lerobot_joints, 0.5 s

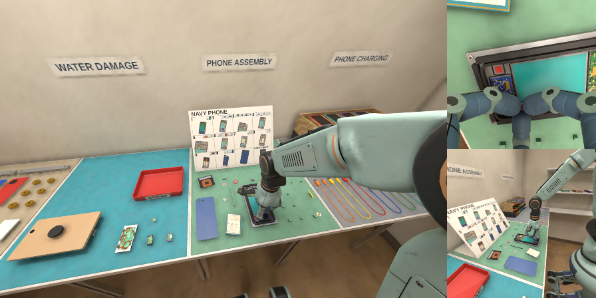R joints -1 1 128 -2 41 43, 328 -1 32, 0 -2 -100, 77 -64 1, 4, tips 0 -10 132, 9 5 132, -9 5 132. Torso joints 169. Base. Camera 64 196 576, 76 -12 -64, -16 -99 0
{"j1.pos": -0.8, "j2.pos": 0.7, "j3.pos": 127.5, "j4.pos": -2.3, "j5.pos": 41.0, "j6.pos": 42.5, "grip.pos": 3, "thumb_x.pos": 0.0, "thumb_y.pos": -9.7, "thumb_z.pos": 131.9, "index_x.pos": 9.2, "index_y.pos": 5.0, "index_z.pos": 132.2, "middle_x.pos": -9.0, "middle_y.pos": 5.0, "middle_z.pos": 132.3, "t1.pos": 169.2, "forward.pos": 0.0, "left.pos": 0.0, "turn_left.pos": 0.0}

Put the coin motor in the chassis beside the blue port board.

{"j1.pos": -5.7, "j2.pos": 0.4, "j3.pos": 131.1, "j4.pos": -1.8, "j5.pos": 38.2, "j6.pos": 37.7, "grip.pos": 0, "thumb_x.pos": 0.0, "thumb_y.pos": -8.2, "thumb_z.pos": 131.2, "index_x.pos": 6.4, "index_y.pos": 3.5, "index_z.pos": 130.6, "middle_x.pos": -6.2, "middle_y.pos": 3.4, "middle_z.pos": 130.6, "t1.pos": 169.2, "forward.pos": -0.2, "left.pos": -0.2, "turn_left.pos": 0.0}
